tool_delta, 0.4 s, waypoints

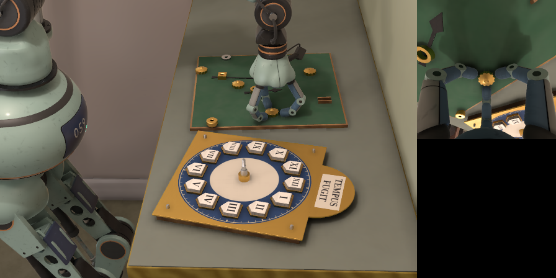R 97 772 1183, -1 100 0, 24 0 -97, 35, tips 0 -26 133, 22 13 133, -22 13 133. Base. Camera 781, -3 57 82, 100 5 0

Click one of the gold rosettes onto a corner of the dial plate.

R500500500500500501487t500507500i494497500m507496500 B500500500
